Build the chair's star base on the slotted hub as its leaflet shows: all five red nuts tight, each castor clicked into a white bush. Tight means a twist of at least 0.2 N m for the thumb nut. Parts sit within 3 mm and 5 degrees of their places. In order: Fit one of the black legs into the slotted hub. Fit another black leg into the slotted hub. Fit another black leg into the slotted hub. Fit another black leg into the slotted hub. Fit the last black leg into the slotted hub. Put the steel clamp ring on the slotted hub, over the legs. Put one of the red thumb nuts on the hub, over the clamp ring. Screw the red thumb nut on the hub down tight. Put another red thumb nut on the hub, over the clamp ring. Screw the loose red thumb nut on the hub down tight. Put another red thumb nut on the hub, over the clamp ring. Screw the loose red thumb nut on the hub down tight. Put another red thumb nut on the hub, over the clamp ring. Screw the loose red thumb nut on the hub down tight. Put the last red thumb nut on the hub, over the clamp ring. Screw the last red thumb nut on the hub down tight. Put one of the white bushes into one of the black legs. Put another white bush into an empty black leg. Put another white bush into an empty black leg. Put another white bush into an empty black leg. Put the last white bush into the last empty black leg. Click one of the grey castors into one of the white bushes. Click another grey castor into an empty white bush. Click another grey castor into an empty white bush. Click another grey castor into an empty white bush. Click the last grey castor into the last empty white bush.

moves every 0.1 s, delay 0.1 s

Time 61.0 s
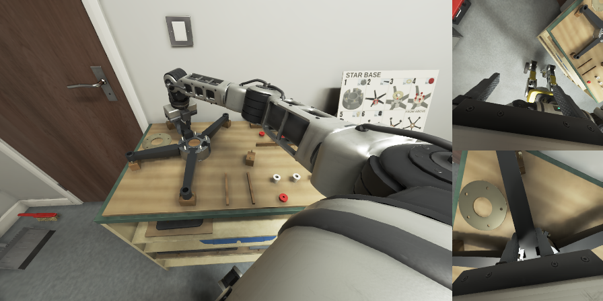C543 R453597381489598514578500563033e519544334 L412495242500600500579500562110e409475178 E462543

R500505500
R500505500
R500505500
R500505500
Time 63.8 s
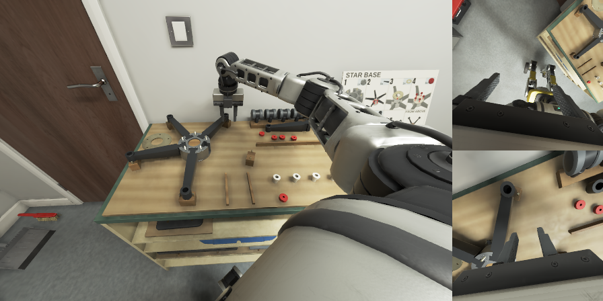C543 R508588390506599509598496480040e557540336 L413495242500600500579500562110e409475178 E462543

R563500510501536495500
R564501510502536495500
R564503510503534495500
R563505510504532495500
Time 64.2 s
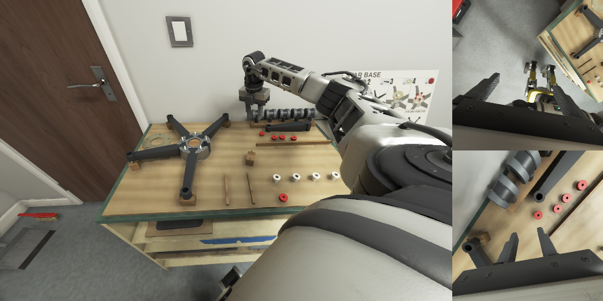C543 R533588394516599506577492437040e566540333 L412495242500600500579500562110e409475178 E462543

R562506510504531495500
R562508510505529495500
R562509510506527495500
R561510509506525495500
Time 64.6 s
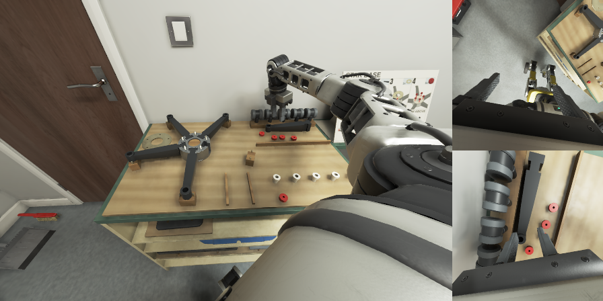C543 R560591398525597504541493409040e573539330 L412495242500600500579500562110e409475178 E462543

R557510509506524495500
R548509508505519496500
R534507506503513497500
R519504503502507498500
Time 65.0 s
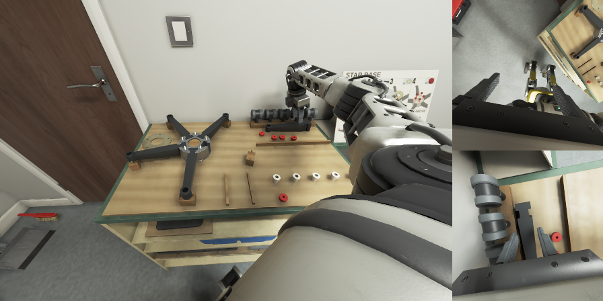C543 R585596402532595501507499400040e574540330 L413495242500600500579500562110e409475178 E462543

R507501502
hold
R500500500500500500500
R499500500
hold
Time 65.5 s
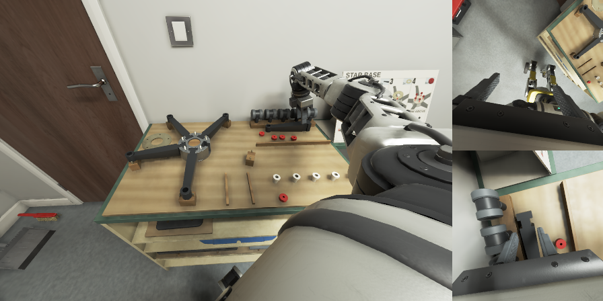C543 R587596402533594501505500400040e574540330 L412495242500600500579500562110e409475178 E462543

hold
R500501500
R499503500
R499505500
R499506501
R499506500501500500500
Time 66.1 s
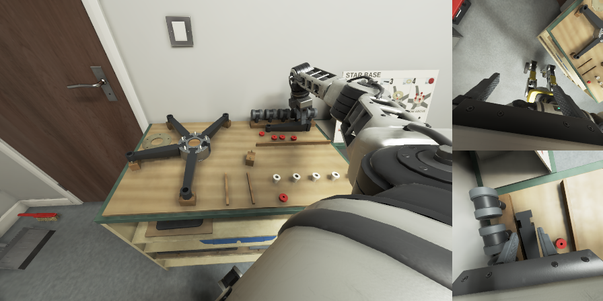C543 R586597402533594501505500400040e573541330 L412495242500600500579500562110e409475178 E462543

R499506500
R500506500
R500506500
R500505500
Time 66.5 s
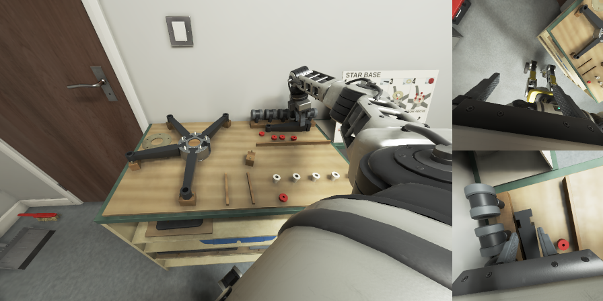C543 R586600403533594502505501400040e573542330 L412495242500600500579500562110e409475178 E462543

R500505500
R500506500
R500506500
R500505500
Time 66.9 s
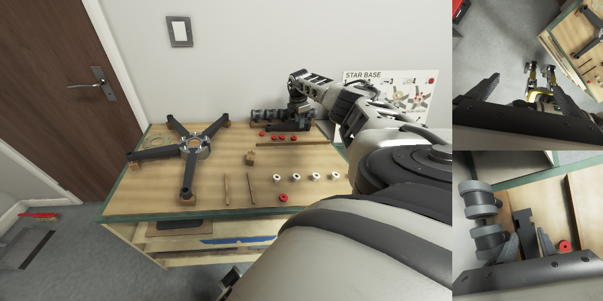C543 R586602402533594502505501400040e573543330 L412495242500600500579500562110e409475178 E462543

R500504500
hold
hold
R500500500500500500460
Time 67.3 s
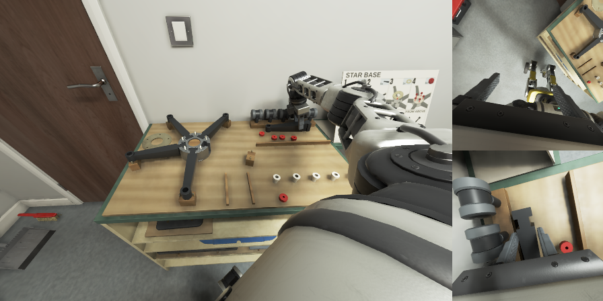C543 R586604402533594502505501400040e573543330 L412495242500600500579500562110e409475178 E462543

hold
hold
hold
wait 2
R500490500
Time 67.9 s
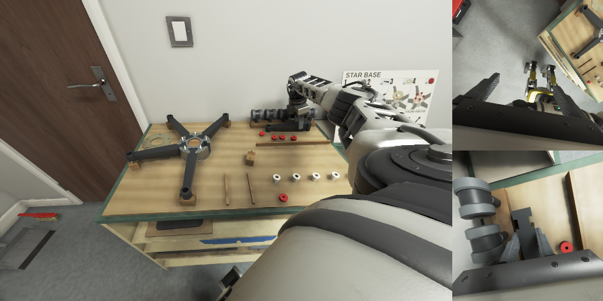C543 R586604402533594502505501400033e573543330 L412495242500600500579500562110e409475178 E462543

R499480499500499500500
R495472491500494500500
R490468482500489501500
R485468474500484502500
